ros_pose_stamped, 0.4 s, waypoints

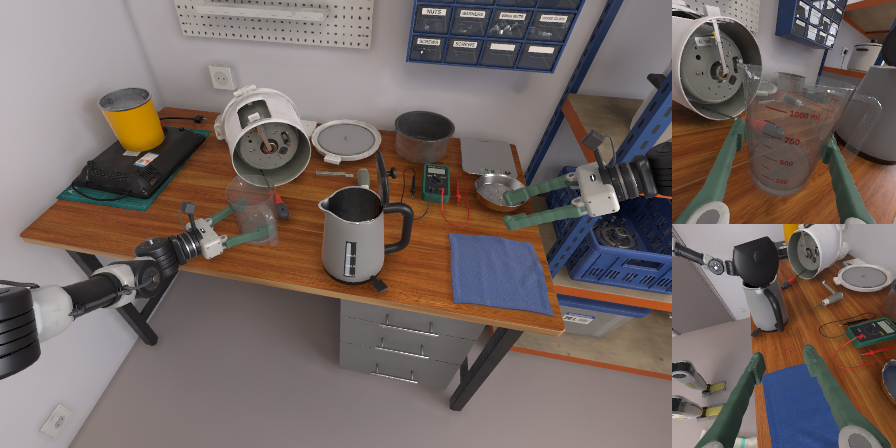R 771 -229 972, 9 79 -61, 99 -12 0, 60. L 789 353 820, 80 -59 -12, -60 -80 1, 115. Camera 195 17 1457, 68 14 -72, 20 -98 0
right_pose: {position: {x: 0.7712, y: -0.2290, z: 0.9722}, orientation: {x: -0.670, y: -0.596, z: -0.331, w: 0.294}}
right_gripper: {position: 0.0604}
left_pose: {position: {x: 0.7891, y: 0.3529, z: 0.8203}, orientation: {x: 0.712, y: -0.234, z: 0.628, w: 0.210}}
left_gripper: {position: 0.1147}

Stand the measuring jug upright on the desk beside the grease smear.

right_pose: {position: {x: 0.7709, y: -0.2291, z: 0.9724}, orientation: {x: -0.670, y: -0.596, z: -0.332, w: 0.294}}
left_pose: {position: {x: 0.7891, y: 0.3534, z: 0.8059}, orientation: {x: 0.713, y: -0.232, z: 0.628, w: 0.208}}
left_gripper: {position: 0.1053}
